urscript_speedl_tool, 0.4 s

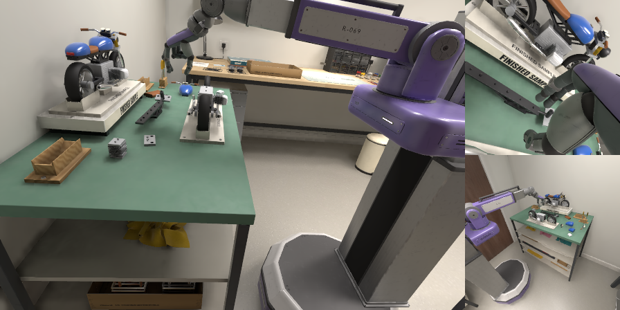R -164 155 833, 1 99 15, -98 -2 20, 42, tips 15 19 122, 23 76 123, 7 76 123, -9 32 79, -18 32 70. Base. Camera 1201, 5 48 88, 99 -11 0

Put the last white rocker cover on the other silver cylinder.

speedl(in_tool([-0.253, -0.040, 0.037, 0.02, 0.09, 0.17]), a=5)
rq_move(139)
set_thumb([0.000, 0.000, 0.000])
set_index([0.000, 0.000, 0.000])
set_middle([0.000, 0.000, 0.000])
set_ring([0.000, 0.000, 0.000])
set_little([0.000, 0.000, 0.000])
set_base([0.000, 0.000, 0.000])
